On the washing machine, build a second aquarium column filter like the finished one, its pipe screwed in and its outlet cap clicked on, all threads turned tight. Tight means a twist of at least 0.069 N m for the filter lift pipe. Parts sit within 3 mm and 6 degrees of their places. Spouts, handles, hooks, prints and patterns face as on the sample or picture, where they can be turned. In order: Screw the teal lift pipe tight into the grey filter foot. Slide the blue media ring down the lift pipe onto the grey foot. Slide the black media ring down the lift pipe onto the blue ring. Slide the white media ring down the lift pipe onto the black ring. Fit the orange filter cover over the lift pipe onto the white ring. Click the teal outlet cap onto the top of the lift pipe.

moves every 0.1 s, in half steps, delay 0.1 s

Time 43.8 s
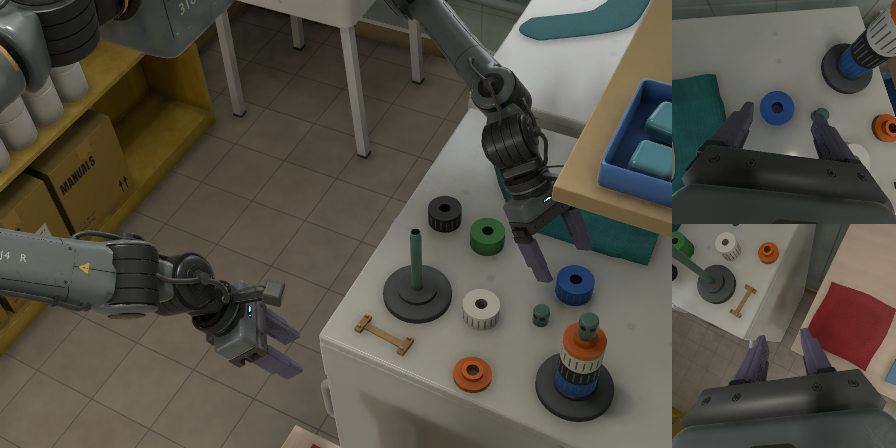C549 R465750407553585505509500400046e371645380 L569770455539580455424500435082e515709562

L514502495
L504502500500498500500
L502500500
hold
L500502500
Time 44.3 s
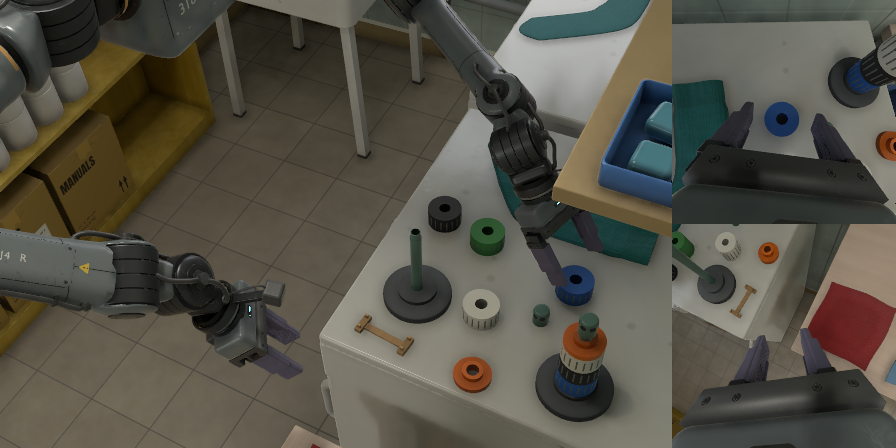C549 R465750407553585505509500400046e371645380 L573770454542580456428500431082e516708559

L500512498
L502526496
L506540494
L508550494500500500470e491502474
L506544494
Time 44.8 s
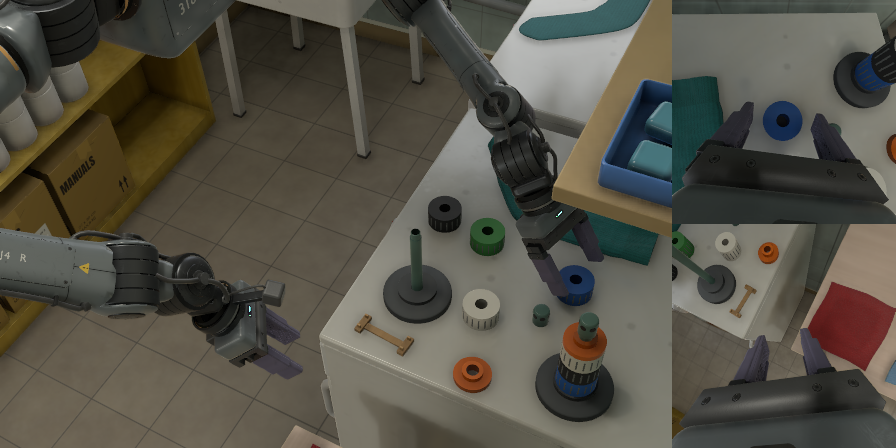C549 R465750407553585505509500400046e371645381 L573777453541580456428500431082e516708557

L502534496
L502516500
hold
L500500500
hold
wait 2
